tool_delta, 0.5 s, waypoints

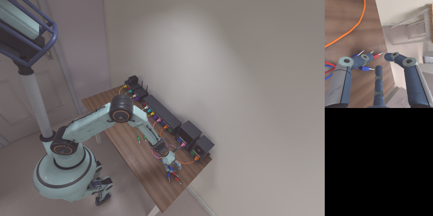R 274 987 387, 63 72 -30, -7 -33 -94, 29, tips 0 -23 146, 20 12 147, -19 11 146. Base. Camera 1889, 13 72 68, 98 -18 0

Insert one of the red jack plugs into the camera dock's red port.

R460502538482487524501t500500500i499500500m500500500 B500500500
